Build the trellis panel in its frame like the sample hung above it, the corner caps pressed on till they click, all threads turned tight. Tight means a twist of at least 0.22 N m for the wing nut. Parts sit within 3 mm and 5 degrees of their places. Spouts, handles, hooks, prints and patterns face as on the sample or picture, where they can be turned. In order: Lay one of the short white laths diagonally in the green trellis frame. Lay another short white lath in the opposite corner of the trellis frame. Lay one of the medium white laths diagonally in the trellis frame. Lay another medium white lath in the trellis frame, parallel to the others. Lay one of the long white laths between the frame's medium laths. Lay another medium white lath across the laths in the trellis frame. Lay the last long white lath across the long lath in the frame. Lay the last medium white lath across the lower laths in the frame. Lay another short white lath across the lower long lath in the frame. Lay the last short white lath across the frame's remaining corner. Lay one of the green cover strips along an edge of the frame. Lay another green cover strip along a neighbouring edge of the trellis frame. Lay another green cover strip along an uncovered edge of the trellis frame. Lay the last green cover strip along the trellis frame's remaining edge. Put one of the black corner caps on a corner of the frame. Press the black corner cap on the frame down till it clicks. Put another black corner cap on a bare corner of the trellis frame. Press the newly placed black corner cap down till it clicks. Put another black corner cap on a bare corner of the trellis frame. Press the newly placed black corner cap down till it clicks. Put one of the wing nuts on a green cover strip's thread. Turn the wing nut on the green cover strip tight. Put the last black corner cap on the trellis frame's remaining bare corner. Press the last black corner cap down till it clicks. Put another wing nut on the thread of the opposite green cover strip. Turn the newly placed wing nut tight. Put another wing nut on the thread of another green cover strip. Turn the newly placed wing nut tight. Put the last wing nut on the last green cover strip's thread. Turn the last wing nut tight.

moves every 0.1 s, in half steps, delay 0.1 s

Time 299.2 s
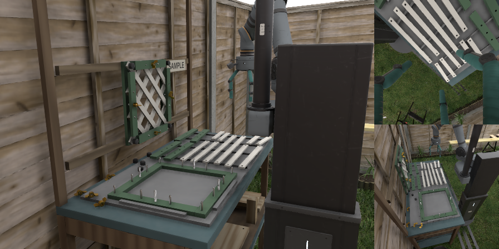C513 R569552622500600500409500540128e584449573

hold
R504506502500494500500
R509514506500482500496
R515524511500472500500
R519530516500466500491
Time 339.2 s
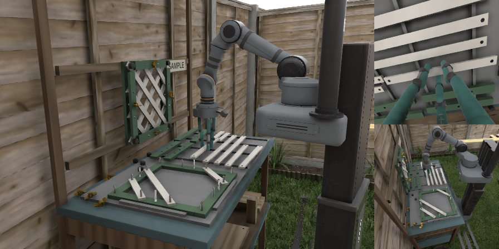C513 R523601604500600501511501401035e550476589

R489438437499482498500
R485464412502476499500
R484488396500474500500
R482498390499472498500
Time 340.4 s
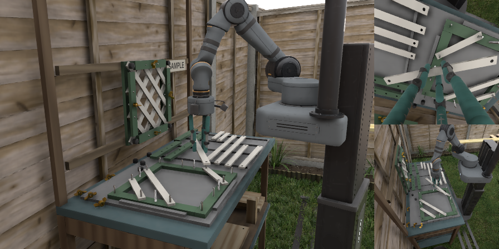C513 R513588540500600501565501424035e542464545

R485504397498472501500
R489522427498480501500
R495538462498490501500
R497538485
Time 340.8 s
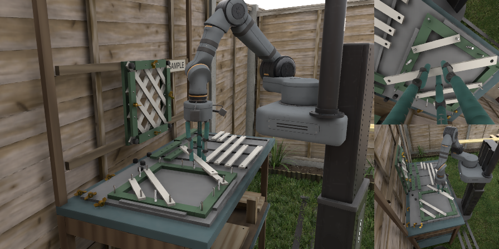C513 R510590522500600501577501436035e539466535

R499528498
R500514503500500500500
R500506503
hold
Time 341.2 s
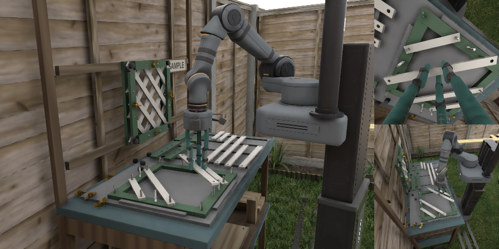C513 R510596520500600500578500437035e535470533

R500500500
hold
hold
R500506500
R500514500
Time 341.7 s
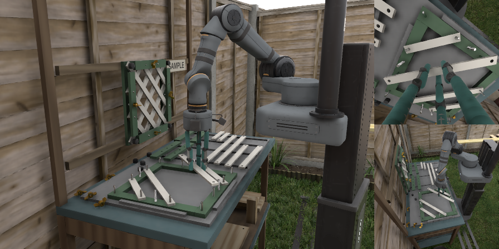C513 R510596520500600500578501437035e535471533

R500518500
R499518498
R500524500
R500530500
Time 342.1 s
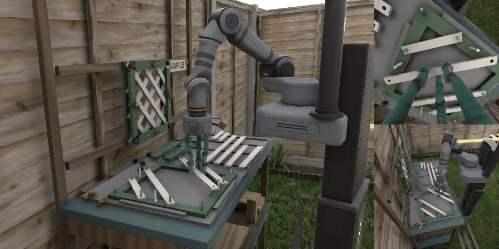C513 R510601520500600500578500437035e534473532

R500528500
R500522500500500500513
R500512500
hold
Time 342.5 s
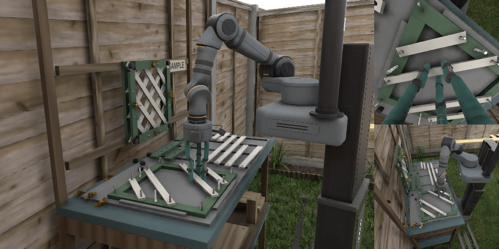C513 R510606520500600501578500437038e531478530

hold
hold
hold
R501486502
R502472503
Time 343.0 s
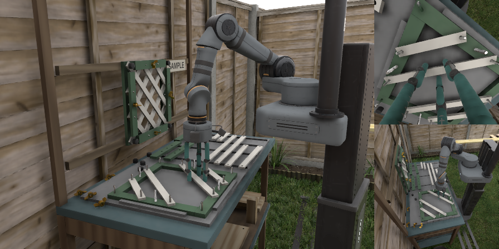C513 R510606520500600500578500437048e531478530

R508454521500504500500
R515446544500510500500
R525460571499516498500
R533484592499520498500
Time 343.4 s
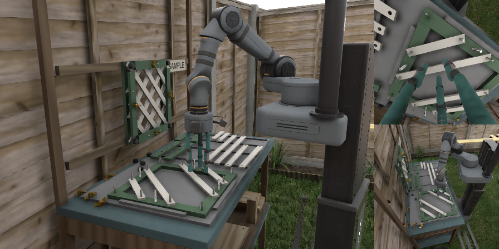C513 R511597525499600500576501435048e536470536

R535498603500522500500
R535500603502522499500e532496568
R537500602502522499500e531498569
R535500603500522500500e529496570
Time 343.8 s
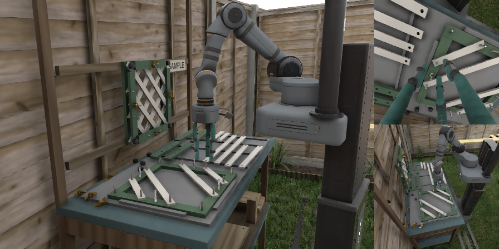C513 R519595546500600500564500423048e542467551

R534500601500522500500
R535502603502522499500
R535500603502522499500
R535500603502522499500
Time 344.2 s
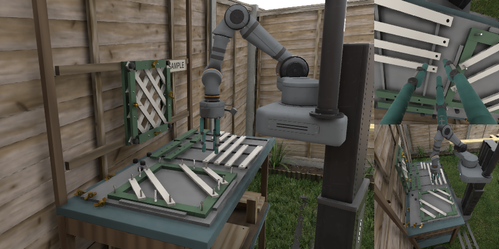C513 R527595569500600499550500414048e549467567

R536500605503522500500
R536500605503522500503
R535500603502522499503
R534500604502524499500
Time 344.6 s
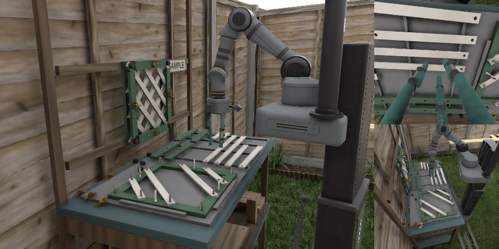C513 R535595592500600500535500406049e557467582

R534502604502524499500
R534502601503522500500
R530506589503518500500
R526512573502516499500
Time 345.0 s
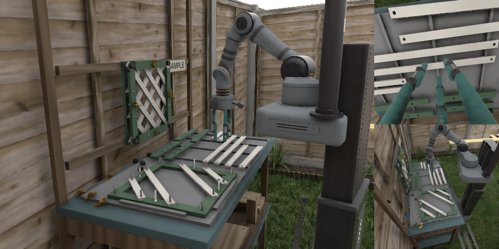C513 R542595614500600499518499402051e565470596

R513520542
R502524513
R497516500503500500500
R499506498
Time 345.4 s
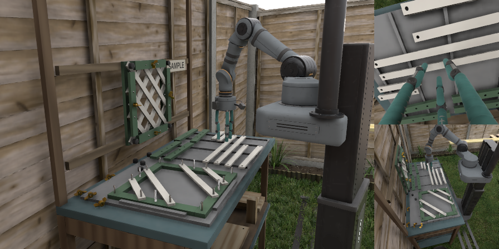C513 R546599625500600499511499401051e567475603

hold
hold
hold
R500508500e504512499
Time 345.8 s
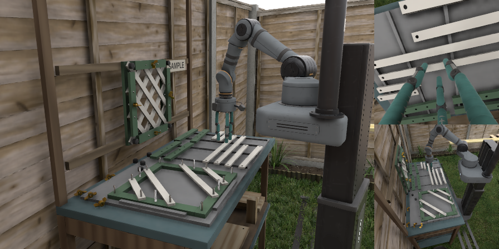C513 R546600625500600500511500401051e566475603

R502516499e501514502
R502524499e495518506
R500530500
R498526501
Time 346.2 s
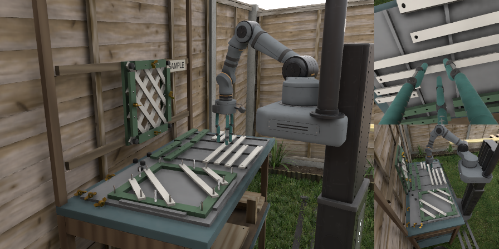C513 R546603624500600500511500401051e566478603

R500518500
R500508500
hold
hold
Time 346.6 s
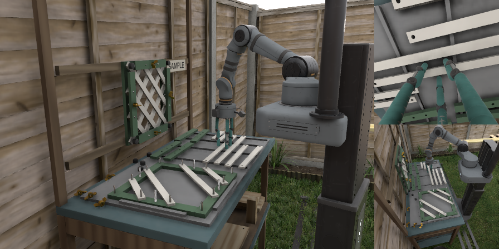C513 R546608624500600500511500401051e565481605

R500500500500500500460
R500500500500500500460
R500500500500500500460
R500500500500500500460
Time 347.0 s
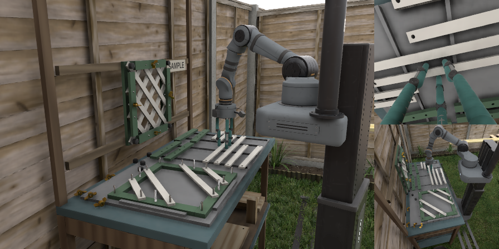C513 R546608624500600500511500401041e565481605

R500500500500500500463
hold
hold
hold
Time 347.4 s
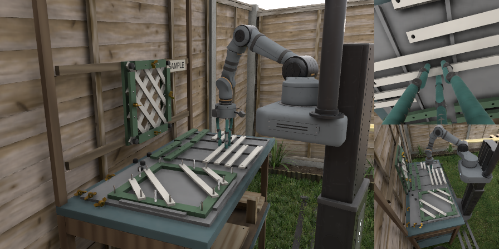C513 R546608624500600500511500401035e565481605

hold
hold
R500488500
R500472500
R502450499
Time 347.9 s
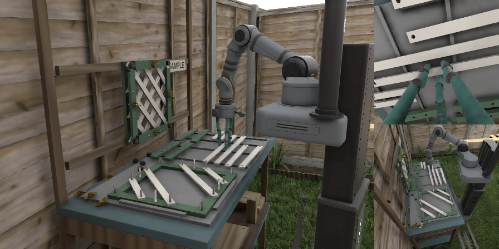C513 R546607625500600500511500401035e565481604

R499430496
R491420484500498500500
R483426466499494498500
R469448441499486498500
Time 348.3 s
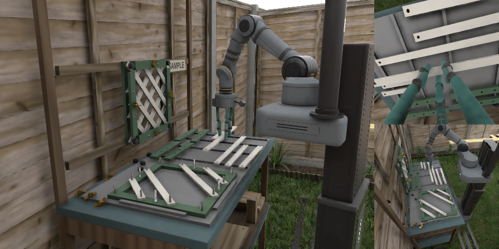C513 R545593623499600501511501401035e569470599

R457474420499482498500
R451490409500482500500
R449498406498480501500
R451500405497480500500
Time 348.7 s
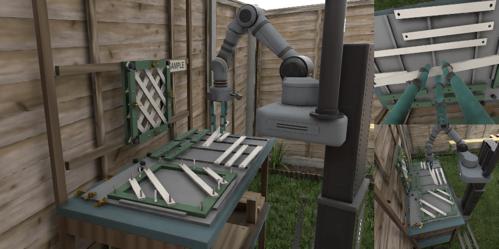C513 R537585607500600501523501403035e565463587

R449500406497480500500
R449500406498480501500e468498446
R452500406498480501500
R453500405498480501500
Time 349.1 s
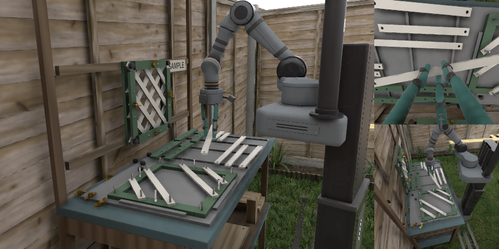C513 R525585586500600501538501407035e556462576

R452500406498480501500
R450500408497478500500
R449500406497478500500
R451500405500480500500
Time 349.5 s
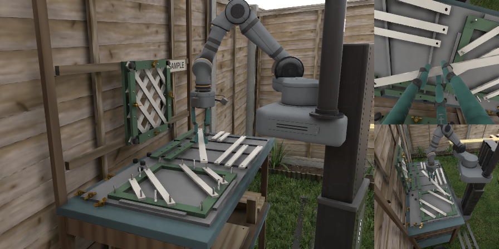C513 R515585566500600500552500415035e548462563

R452500406500480500500
R450500408498480501500
R450500408498480501500
R452500406498480501500e471520447
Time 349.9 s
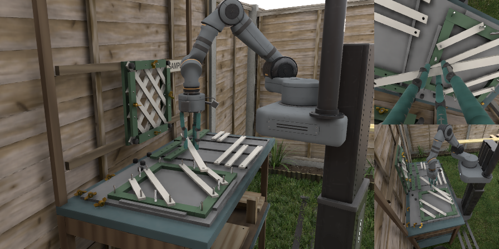C513 R504585545500600500565500424035e538464551

R453502408498480501500e471518447
R457508417498482501500e466520450
R461520429498486501500
R475536459500490503500
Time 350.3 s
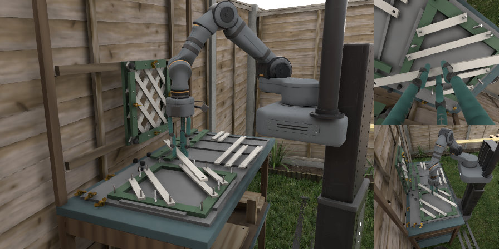C513 R494586525500600500575500434035e531468538

R492544486
R500538500498500501500
R501526502
R498514501
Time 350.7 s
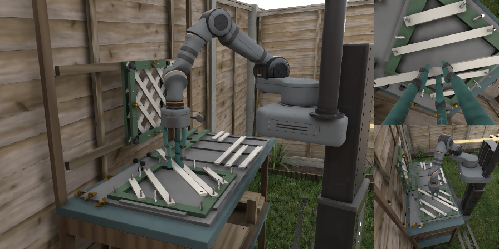C513 R491595520500600500578500437035e525475533

hold
hold
hold
hold
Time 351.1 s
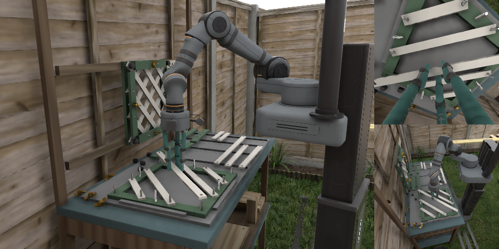C513 R490596519500600500578500437035e524476533

R502508499
R503516500
R500518500
R500518500
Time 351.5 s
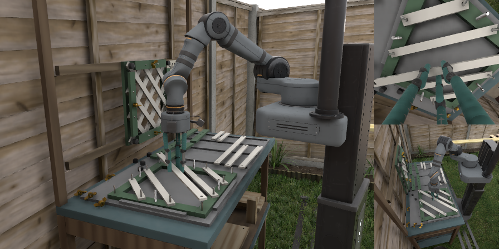C513 R491598519500600500578500437035e524477533

R500522500
R500528500
R500528500
R500524500500500500513
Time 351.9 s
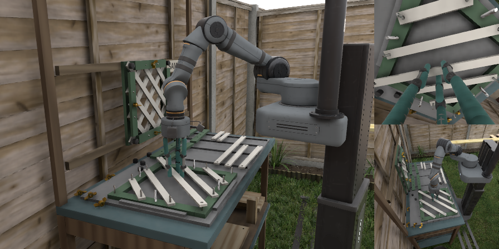C513 R491603520500600500578500437035e522480532

hold
R500502500
R500500500
hold
